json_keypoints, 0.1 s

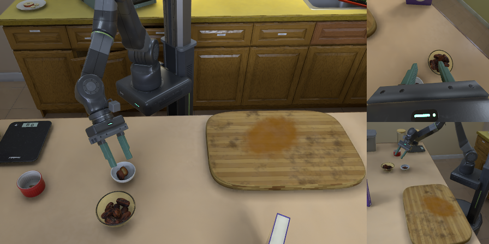R 518 481 151, 11 70 -71, 95 14 29, 50. Camera 786 1039 836, -50 -54 -67, -73 69 0
{"arm": {"points": [504.3, 397.3, 236.5, 484.6, 476.1, 141.3, 551.4, 485.6, 161.4]}}

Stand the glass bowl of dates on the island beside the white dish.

{"arm": {"points": [503.2, 390.9, 242.8, 483.4, 469.6, 147.7, 550.1, 479.2, 167.7]}}
